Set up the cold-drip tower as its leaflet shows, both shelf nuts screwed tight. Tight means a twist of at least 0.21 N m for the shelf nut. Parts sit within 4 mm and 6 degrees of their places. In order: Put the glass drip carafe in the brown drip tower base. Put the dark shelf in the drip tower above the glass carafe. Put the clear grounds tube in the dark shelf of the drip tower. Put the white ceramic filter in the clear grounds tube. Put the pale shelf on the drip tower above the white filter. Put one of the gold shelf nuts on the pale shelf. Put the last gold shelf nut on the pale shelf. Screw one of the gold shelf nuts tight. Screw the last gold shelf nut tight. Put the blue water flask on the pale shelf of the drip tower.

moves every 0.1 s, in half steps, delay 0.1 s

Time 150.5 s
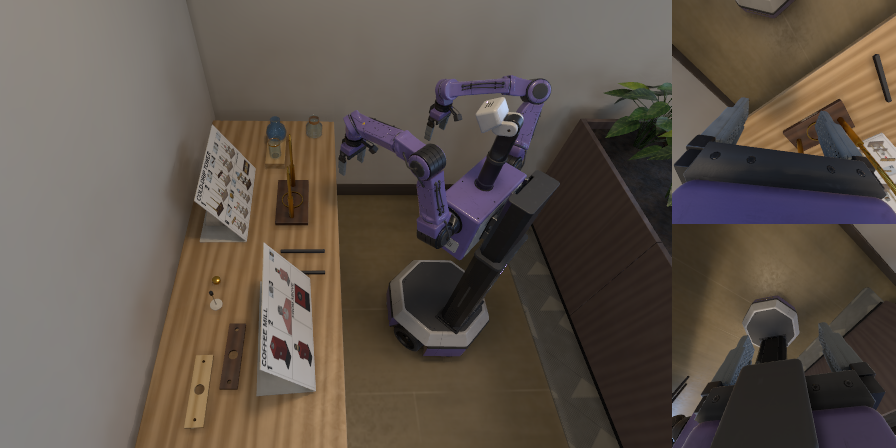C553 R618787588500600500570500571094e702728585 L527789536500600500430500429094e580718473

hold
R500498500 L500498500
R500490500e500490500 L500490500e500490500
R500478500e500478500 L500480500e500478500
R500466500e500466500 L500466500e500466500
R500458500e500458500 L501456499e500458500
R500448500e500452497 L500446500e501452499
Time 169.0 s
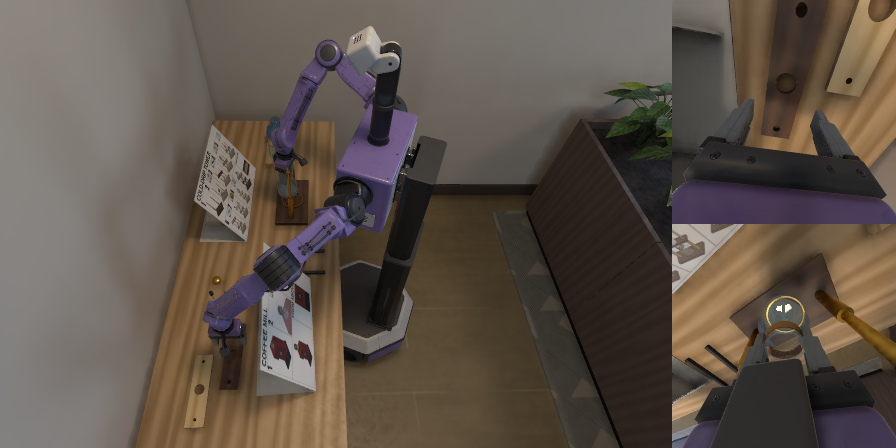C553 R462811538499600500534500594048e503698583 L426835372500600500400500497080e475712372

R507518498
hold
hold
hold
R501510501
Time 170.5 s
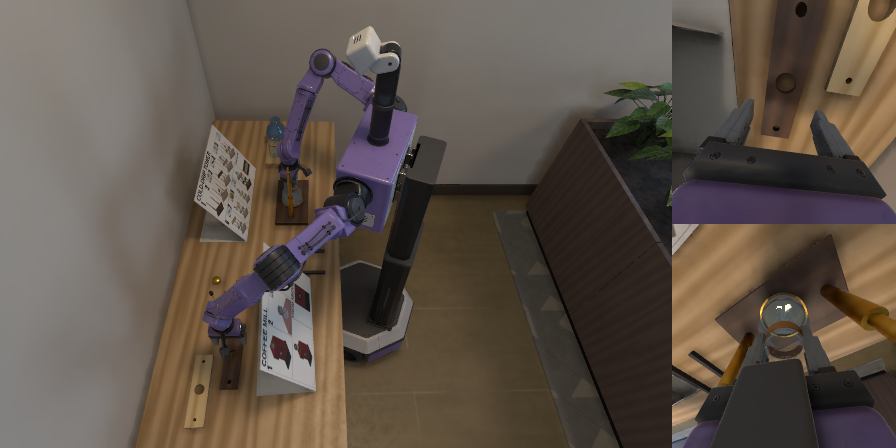C553 R466824537500600500534500594048e498705580 L426835372500600500400500497080e475712372

hold
hold
R501502501500500500518
hold
hold
hold
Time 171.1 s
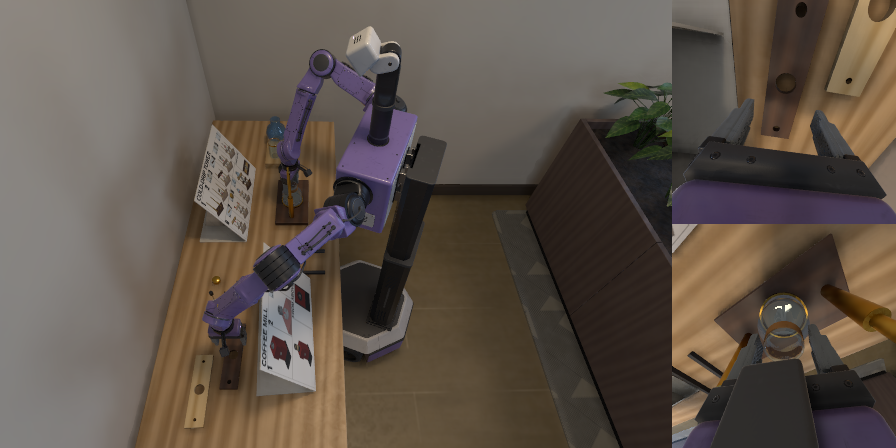C553 R466825537500600500534500594066e498705580 L426835372500600500400500497080e475712372

R500498500 L500500500
R500488500 L500508500
R496474502 L503518500500502500500
R480450503 L504536501
R458434507500502500510e519478515 L504546501500504500500
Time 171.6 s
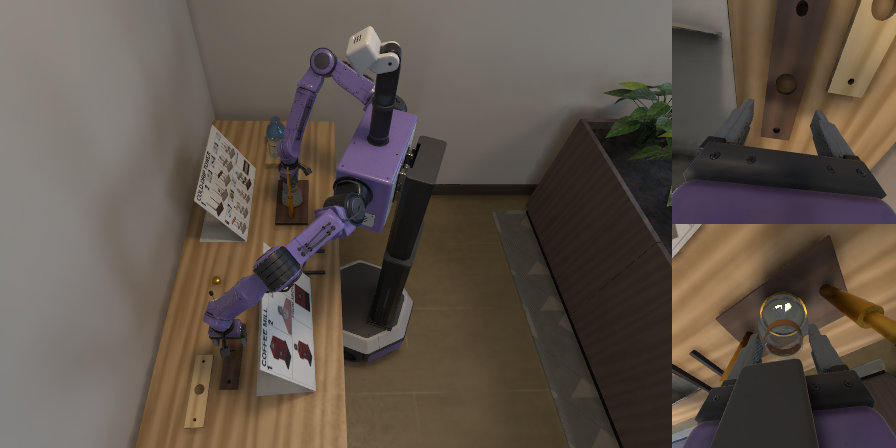C553 R466823537500600500534500594066e499704580 L426836372500600500400500497080e475713372

R428432518e516490518 L503552500
R406442533e506506514 L500548500
R397454551e500518514 L500536500
R399462567e499526516 L500522500
R412472585e502530521 L500512500
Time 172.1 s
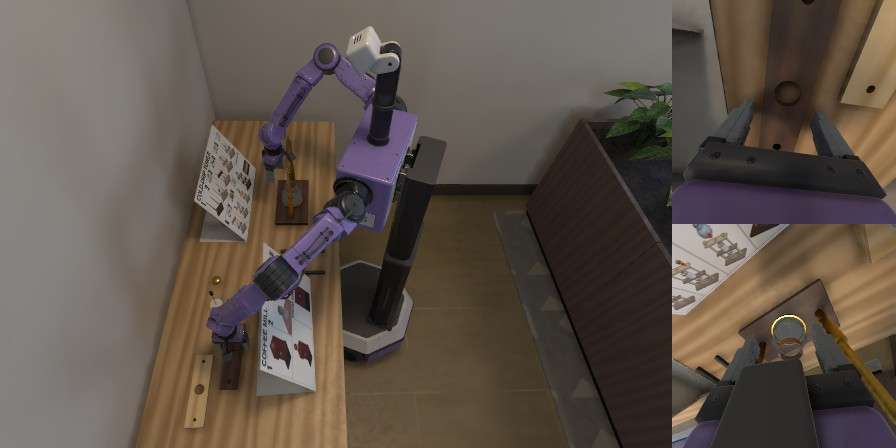C553 R448809544500600500535500594076e501702583 L427847372501600500400501499080e473722371

R425480600500502500500e506530525 L500506500501500501466
R445488613e512528531 L500504500
R461496623e518528536
R481504628e525524540
R496510630501502501500e531522543
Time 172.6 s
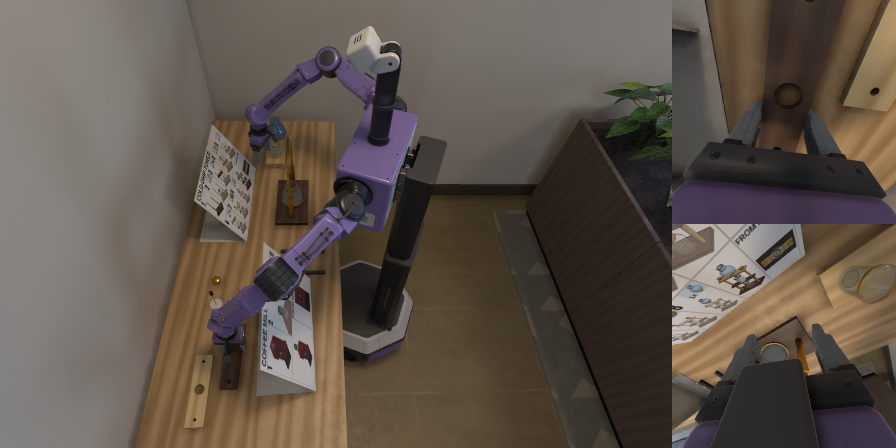C553 R434805567500600500535500594076e503709589 L427848372500600500400500499058e473724371

R510514627e535522544
R521518624e538522544
R529520615e540522543
R533518602
R528514576
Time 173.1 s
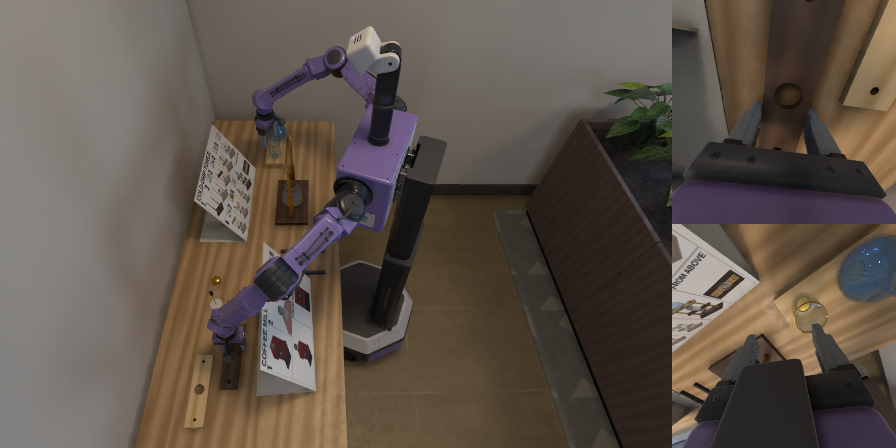C553 R438809595500600500536500593076e511714599 L427848372500600500400500499058e473724371

R521510550500502500500
R512506525
R505502510
hold
hold
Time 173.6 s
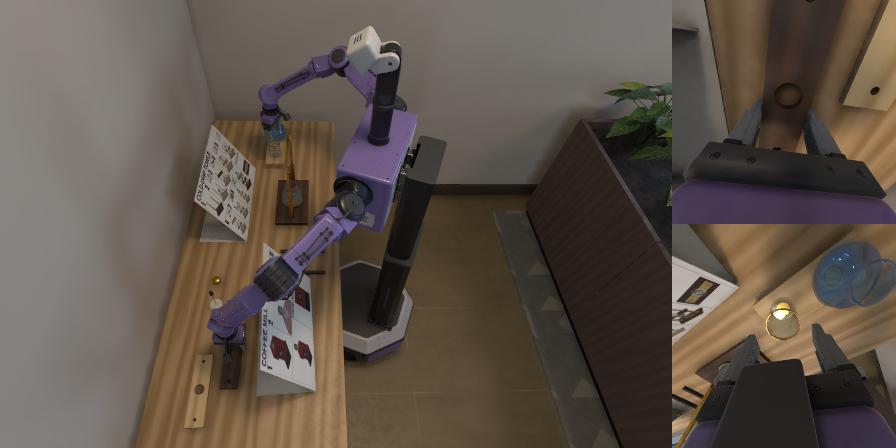C553 R441811604500600500537500593076e515716603 L427848372500600500400500499058e473724371

hold
L500488500
L499474501
L496450507500504500500
L493432513499510499500
L485424530499522499500
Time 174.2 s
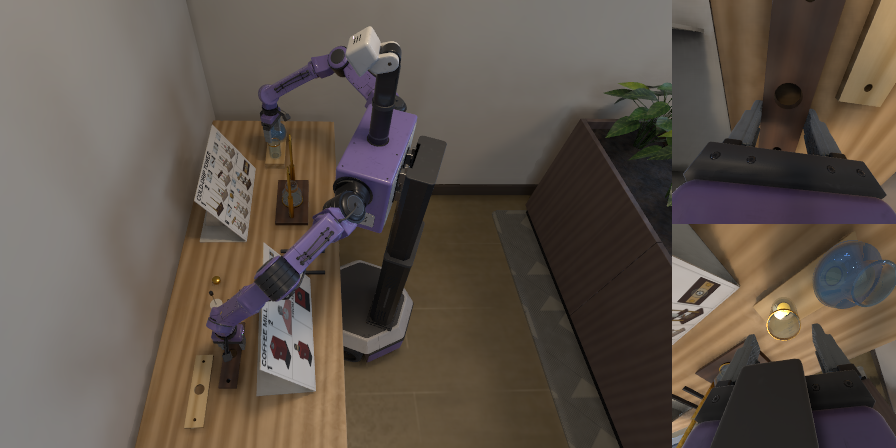C553 R441811603500600500537500593076e515716603 L427845373500600501400500499058e475720370

L479424546499534499500
L475428562500542500500e498452514
L474432569500544500500
L480434574500546500500
L484436575500546500500
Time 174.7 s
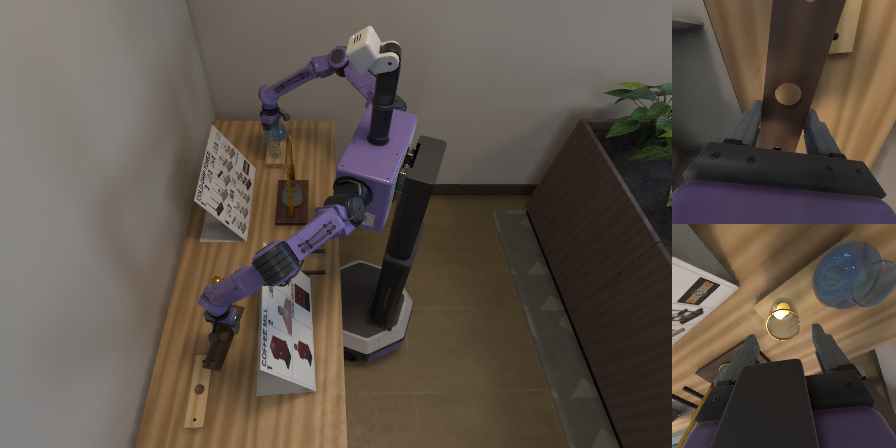C553 R441811604500600500537500593076e515716603 L422828383500600500403500524058e474708373

L487438578500546500500
L490442581501544499500e499472516
L493444584501544499500e498476514
L494446585501544499500e498478514
L497446585500546500500e495476517
